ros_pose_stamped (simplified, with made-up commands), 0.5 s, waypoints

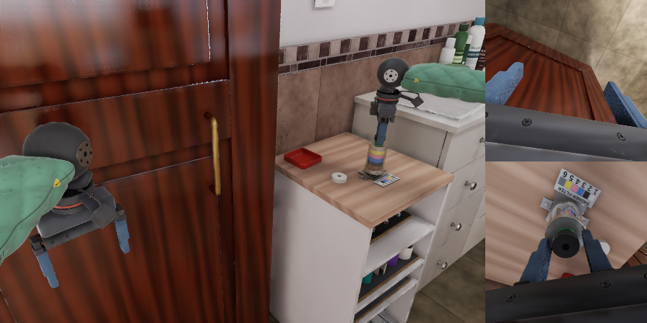R 730 -599 139, 0 0 -100, -55 84 0, 42. L 751 313 171, 0 0 -100, 0 100 0, 110. Base. Camera 244 397 596, 67 -57 -47, -65 -76 -1
right_pose: {position: {x: 0.7297, y: -0.5988, z: 0.1392}, orientation: {x: -0.287, y: 0.958, z: 0.002, w: 0.002}}
right_gripper: {position: 0.0424}
left_pose: {position: {x: 0.7511, y: 0.3128, z: 0.1712}, orientation: {x: 0.000, y: -1.000, z: -0.001, w: 0.001}}
left_gripper: {position: 0.1100}
base: {forward: 0.0000, left: 0.0000, turn_left: 0.000}

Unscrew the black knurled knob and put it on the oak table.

right_pose: {position: {x: 0.7297, y: -0.5987, z: 0.1391}, orientation: {x: -0.325, y: 0.946, z: 0.003, w: 0.001}}
right_gripper: {position: 0.0284}
left_pose: {position: {x: 0.7509, y: 0.3129, z: 0.1713}, orientation: {x: 0.000, y: -1.000, z: 0.000, w: 0.000}}
base: {forward: 0.0000, left: -0.0001, turn_left: 0.000}
